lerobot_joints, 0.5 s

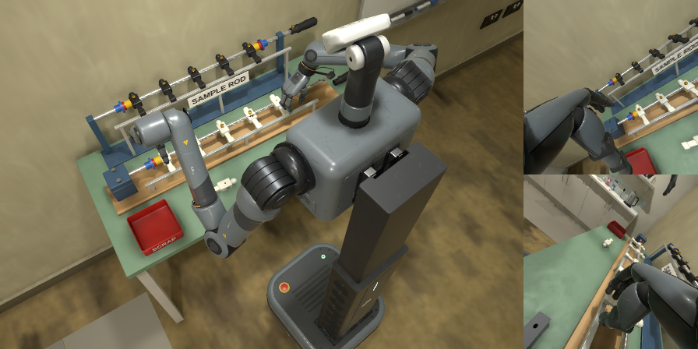R joints 24 60 -42 101 93 -58 -61, 492 -217 126, 0 0 -100, 8 100 0, 33, tips 17 22 124, 26 71 124, 6 72 125, -13 40 66. L joints 8 20 13 137 24 -109 8, 469 336 372, 0 0 -100, -100 0 0, 96, tips 17 13 122, 29 -106 123, 6 -107 125, -18 -107 121. Torso joints 835. Base. Camera -332 512 1390, 44 -30 -85, -61 -79 -4
{"right_j1.pos": 23.6, "right_j2.pos": 59.7, "right_j3.pos": -41.7, "right_j4.pos": 100.7, "right_j5.pos": 92.8, "right_j6.pos": -58.5, "right_j7.pos": -60.7, "right_grip.pos": 35, "right_thumb_x.pos": 16.6, "right_thumb_y.pos": 21.7, "right_thumb_z.pos": 123.6, "right_index_x.pos": 25.7, "right_index_y.pos": 71.3, "right_index_z.pos": 124.4, "right_middle_x.pos": 5.6, "right_middle_y.pos": 71.7, "right_middle_z.pos": 125.1, "right_ring_x.pos": -13.1, "right_ring_y.pos": 40.4, "right_ring_z.pos": 66.2, "left_j1.pos": 8.3, "left_j2.pos": 20.5, "left_j3.pos": 12.7, "left_j4.pos": 136.5, "left_j5.pos": 23.8, "left_j6.pos": -108.5, "left_j7.pos": 8.4, "left_grip.pos": 100, "left_thumb_x.pos": 16.9, "left_thumb_y.pos": 12.6, "left_thumb_z.pos": 122.0, "left_index_x.pos": 29.1, "left_index_y.pos": -106.0, "left_index_z.pos": 123.5, "left_middle_x.pos": 5.6, "left_middle_y.pos": -106.9, "left_middle_z.pos": 124.6, "left_ring_x.pos": -18.0, "left_ring_y.pos": -107.0, "left_ring_z.pos": 121.0, "t1.pos": 834.7, "forward.pos": 0.0, "left.pos": 0.0, "turn_left.pos": 0.0}

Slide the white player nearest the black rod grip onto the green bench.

{"right_j1.pos": 30.0, "right_j2.pos": 55.1, "right_j3.pos": -43.7, "right_j4.pos": 97.5, "right_j5.pos": 90.8, "right_j6.pos": -60.7, "right_j7.pos": -57.5, "right_grip.pos": 35, "right_thumb_x.pos": 17.0, "right_thumb_y.pos": 21.1, "right_thumb_z.pos": 123.6, "right_index_x.pos": 25.4, "right_index_y.pos": 71.4, "right_index_z.pos": 124.3, "right_middle_x.pos": 5.6, "right_middle_y.pos": 71.7, "right_middle_z.pos": 125.0, "right_ring_x.pos": -13.3, "right_ring_y.pos": 40.4, "right_ring_z.pos": 66.4, "left_j1.pos": 8.2, "left_j2.pos": 20.4, "left_j3.pos": 12.7, "left_j4.pos": 136.6, "left_j5.pos": 23.7, "left_j6.pos": -108.5, "left_j7.pos": 8.4, "left_grip.pos": 100, "left_thumb_x.pos": 16.9, "left_thumb_y.pos": 12.6, "left_thumb_z.pos": 122.0, "left_index_x.pos": 29.1, "left_index_y.pos": -106.0, "left_index_z.pos": 123.5, "left_middle_x.pos": 5.6, "left_middle_y.pos": -106.9, "left_middle_z.pos": 124.6, "left_ring_x.pos": -18.0, "left_ring_y.pos": -107.0, "left_ring_z.pos": 121.0, "t1.pos": 835.1, "forward.pos": 0.0, "left.pos": 0.0, "turn_left.pos": 0.0}
